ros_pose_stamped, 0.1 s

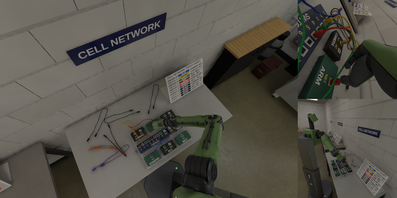R 314 -442 951, 43 -31 -85, 75 64 15, 11, tips 15 29 125, 15 65 126, 6 44 74, -10 40 66. Base. Camera 292 -127 2116, 9 -41 -91, -97 -26 2
pose: {position: {x: 0.3141, y: -0.4418, z: 0.9508}, orientation: {x: 0.419, y: 0.864, z: -0.045, w: 0.273}}
gripper: {position: 0.0106}
thumb: {thumb_x: 0.0153, thumb_y: 0.0286, thumb_z: 0.1245}
index: {index_x: 0.0154, index_y: 0.0647, index_z: 0.1255}
middle: {middle_x: 0.0062, middle_y: 0.0436, middle_z: 0.0739}
ring: {ring_x: -0.0099, ring_y: 0.0401, ring_z: 0.0661}
base: {forward: 0.0000, left: 0.0000, turn_left: 0.000}

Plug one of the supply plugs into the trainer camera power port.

pose: {position: {x: 0.3162, y: -0.4341, z: 0.9622}, orientation: {x: 0.444, y: 0.861, z: 0.026, w: 0.246}}
gripper: {position: 0.0142}
thumb: {thumb_x: 0.0154, thumb_y: 0.0262, thumb_z: 0.1245}
index: {index_x: 0.0154, index_y: 0.0673, index_z: 0.1255}
middle: {middle_x: 0.0062, middle_y: 0.0437, middle_z: 0.0741}
ring: {ring_x: -0.0099, ring_y: 0.0398, ring_z: 0.0653}
